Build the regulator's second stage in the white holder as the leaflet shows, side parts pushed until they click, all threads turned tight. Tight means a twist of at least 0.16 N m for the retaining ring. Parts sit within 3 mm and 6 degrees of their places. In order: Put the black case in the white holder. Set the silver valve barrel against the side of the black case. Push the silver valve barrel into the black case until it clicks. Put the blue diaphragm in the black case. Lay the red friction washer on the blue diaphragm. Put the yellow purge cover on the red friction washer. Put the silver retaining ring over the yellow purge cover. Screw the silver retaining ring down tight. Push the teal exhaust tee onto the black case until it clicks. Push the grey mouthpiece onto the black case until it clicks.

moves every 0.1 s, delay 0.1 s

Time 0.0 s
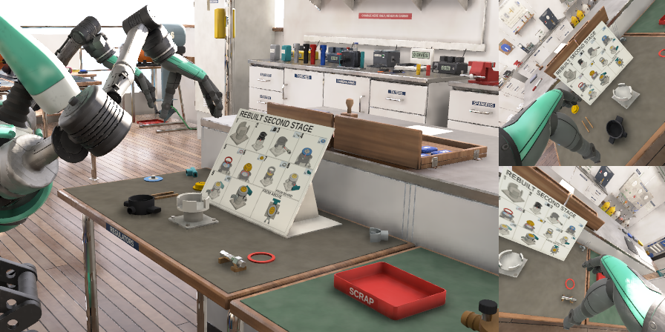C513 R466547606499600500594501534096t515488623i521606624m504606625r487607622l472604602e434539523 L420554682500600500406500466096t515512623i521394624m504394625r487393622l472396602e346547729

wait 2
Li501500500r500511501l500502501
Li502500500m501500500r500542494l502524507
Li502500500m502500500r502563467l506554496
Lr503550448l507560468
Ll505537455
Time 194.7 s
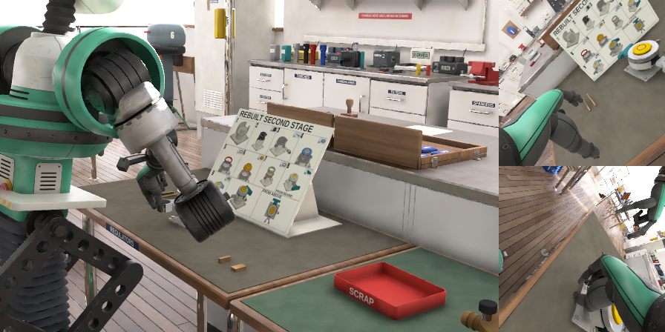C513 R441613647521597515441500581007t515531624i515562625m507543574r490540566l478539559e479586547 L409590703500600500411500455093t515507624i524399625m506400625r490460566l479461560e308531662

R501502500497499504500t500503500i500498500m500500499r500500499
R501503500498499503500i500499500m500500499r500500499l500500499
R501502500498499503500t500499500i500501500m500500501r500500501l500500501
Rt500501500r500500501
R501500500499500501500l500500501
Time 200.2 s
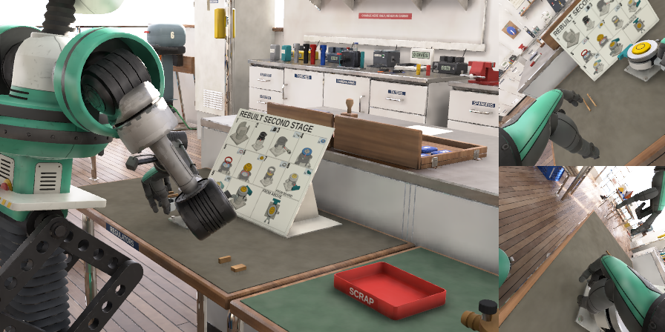C513 R443616648513599510440500580011t503529623i515566627m506543575r490540566l478539560e480586549 L408590703500600500411500455093t515507624i524399625m506400625r490460566l479461560e308531663

Rt496500499
R502500500t500497500i500500499
R499500498t503497501
R497499496t505497502
R494499495t507498501
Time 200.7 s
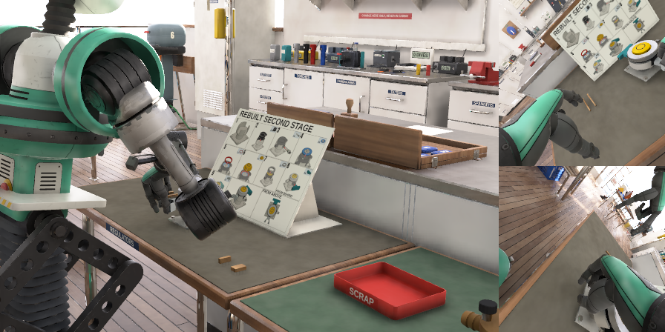C513 R443616648514598510440500580009t505529624i515562625m506543575r490540566l478539560e480586548 L409590703500600500411500455093t515507624i524399625m506400625r490460566l479461560e308531662

R495495496t509502500
R496490498
R499480500t504502500
R500470500
R501463500
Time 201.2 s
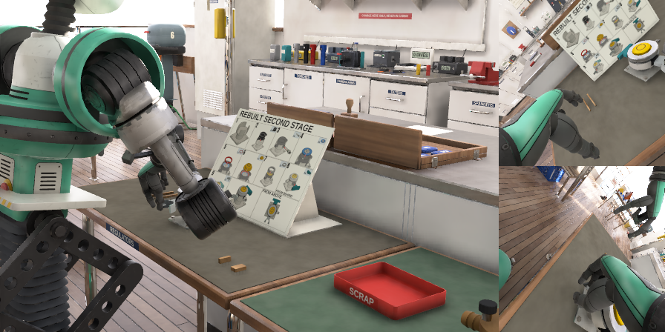C513 R441610647514598510440500580008t514530624i515562625m506543575r490540566l478539560e480586549 L409590703500600500411500455093t515507624i524399625m506400625r490460566l479461560e308531662

R500462500
R500469501
R500480501
R501490500
hold
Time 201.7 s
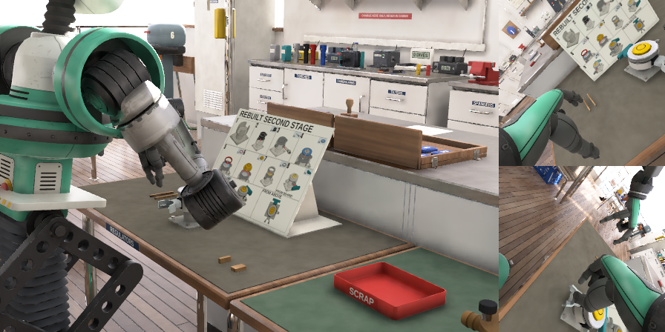C513 R441596647514598510440500580007t515531624i515562625m506543575r490540566l478539560e482583555 L409590703500600500411500455093t515507624i524399625m506400625r490460566l479461560e308531662

hold
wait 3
R500505500500501500500t500503500i500498500m500500499r500500499
R500511500500502500500m500500498r500500498l501500498
R500520501500504500500t501500500i500501500m500500499r500499500l501500500
R500525501500505500500t500499500m500500501r500500501
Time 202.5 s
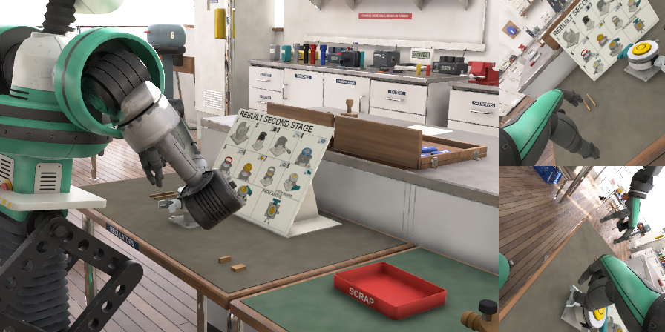C513 R441597647514599510441500581005t515533624i516561625m506544574r490540565l479539559e482583554 L409590703500600500411500455093t515507624i524399625m506400625r490460566l479461560e308531662

R500528501500504500500m500500501l500500501
R500528500500503500500
R502527501500503500500
R502526501
R503517502
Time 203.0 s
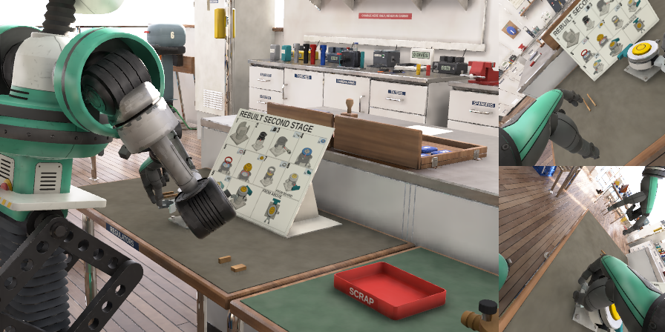C513 R442611647514599509446500584006t515532624i516562625m506544574r490540566l479539560e479586550 L409590703500600500411500455093t515507624i524399625m506400625r490460566l479461560e308531662

R504508503
R505502504
R505500504
R504499503
R504499503
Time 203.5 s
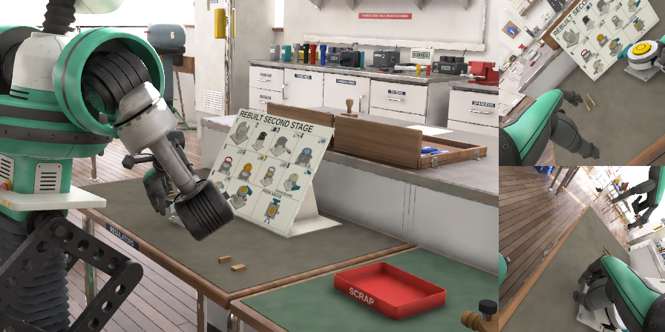C513 R444616649514599509447500585006t515532624i516562625m506544574r490540566l479539560e479586549 L409590703500600500411500455093t515507624i524399625m506400625r490460566l479461560e308531662

R505500503
R506500504
R506499504i499498500
R506499504
R507500505t498499500
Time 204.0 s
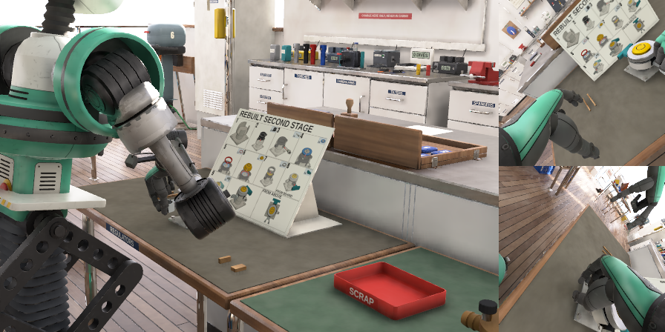C513 R444615650514599509446500584007t517532624i516563625m506544574r490540566l479539560e479586550 L408590702500600500411500455093t515507624i524399625m506400625r490460566l479461560e308531662

R507500505
R508500504t496499500
Rt494500500i498500500
Ri498501500
Rt493500500
Ri498501500
R508501504t492500499
hold
Rt491500499i498501500
Ri498502500
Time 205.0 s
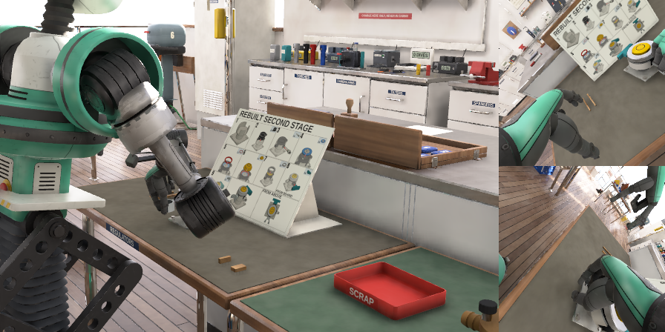C513 R444615651514599509446500584007t518531624i516561625m506544574r490540566l479539560e479586551 L408590702500600500411500455093t515507624i524399625m506400625r490460566l479461560e308531662

Rt490501499
R510500505
R510500507t489501499i497503500
R511500508
R511500508501501499500t488501499
Rt487502499i497505501
R510500506
R508500504t486503498
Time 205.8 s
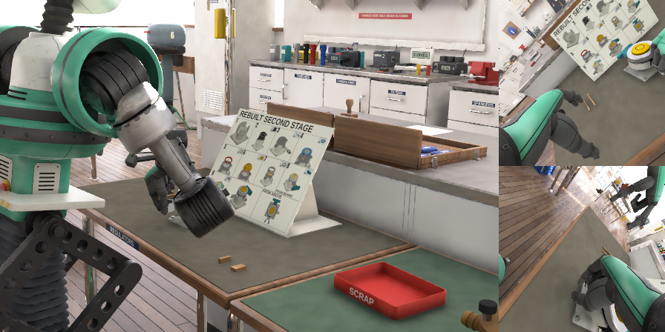C513 R444615651514599509446500584007t518530625i516560625m506544574r490540566l479539560e479586551 L408590702500600500411500455093t515507624i524399625m506400625r490460566l479461560e308531662

R505500502i497506501
R502500500t486503498
R500500499t486502498
R499500499
R497499498t489502498
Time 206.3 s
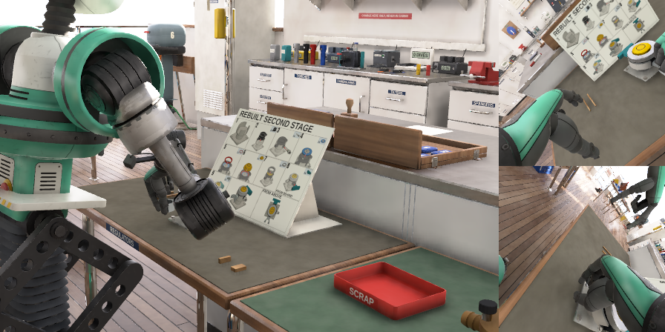C513 R444616650514599509447500585008t513531624i515565626m506544574r490540566l479539560e479586550 L409590702500600500411500455093t515507624i524399625m506400625r490460566l479461560e308531663

R495499497i500498499
R495499496i500497499
Rt501500500
Rt503500501i500499500
Rt508499501i500499500
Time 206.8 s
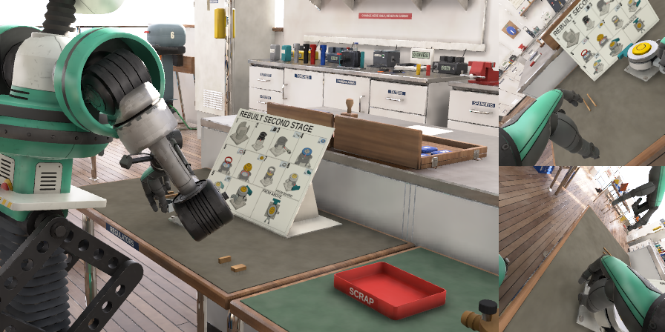C513 R442615649514599509447500585005t505533623i515563625m506544574r490540566l479539560e478587549 L409590703500600500411500455093t515507624i524399625m506400625r490460566l479461560e308531663

Rt508499501
Rt507499501
hold
hold
R498493499t501494500i500505500
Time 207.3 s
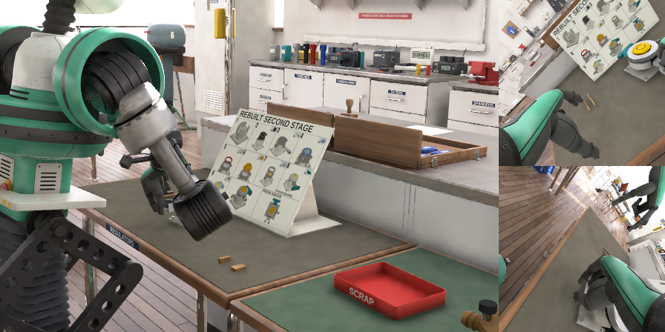C513 R442615649514599509447500585006t514532624i515562625m506544574r490540566l479539560e478587549 L409590703500600500411500455093t515507624i524399625m506400625r490460566l479461560e308531662

R497485498t501489500i500511500
R498471498500501500500t501484500i500516500
R501462498500502500500t500483500i500517500
R506458495499506501500t500482500i500517500
R509460490499510502500t500482500i500517500
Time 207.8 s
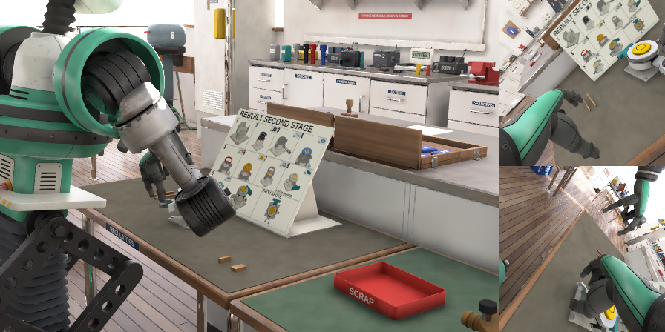C513 R441603648515599509448500586034t515513625i515581626m506544574r490540566l479539560e479585552 L409590703500600500411500455093t515507624i524399625m506400625r490460566l479461560e308531662

R512463485498514503500t500484500i500515500
R514465483498516504500
R515468483498517504500
R514472484499515503500
R510480489499511502500
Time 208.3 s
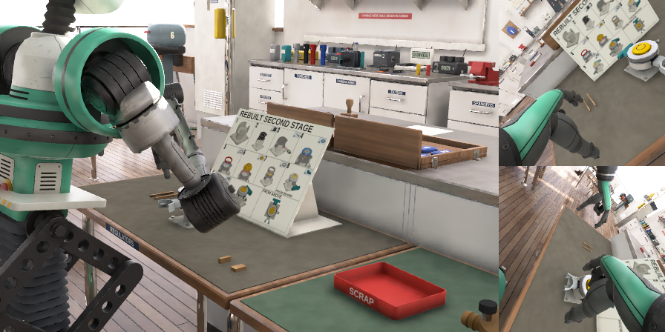C513 R447586640510599504471499596062t515494625i515599626m506544574r490540566l479539560e481584553 L409590702500600500411500455093t515507624i524399625m506400625r490460566l479461560e308531662

R506488493499507501500
hold
hold
R500500500
hold
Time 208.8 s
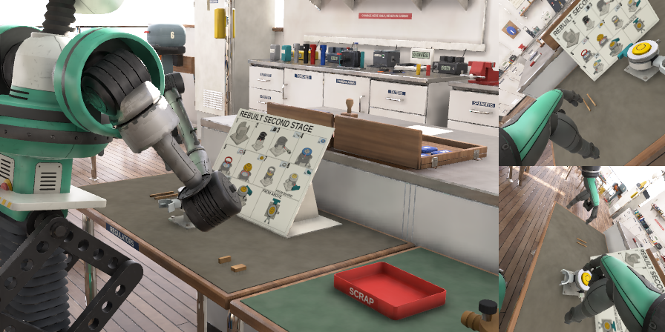C513 R450582638509600502479500598062t515494625i515599626m506544574r490540566l479539560e482583553 L409590703500600500411500455093t515507624i524399625m506400625r490460566l479461560e308531662

hold
hold
hold
hold
hold
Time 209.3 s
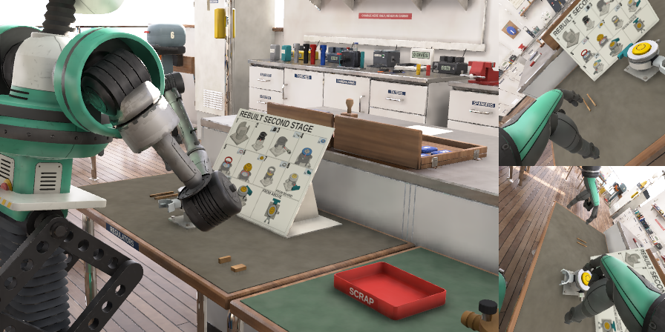C513 R450582638509600502479500598062t515494625i515599626m506544574r490540566l479539560e482583553 L409590703500600500411500455093t515507624i524399625m506400625r490460566l479461560e308531662

done
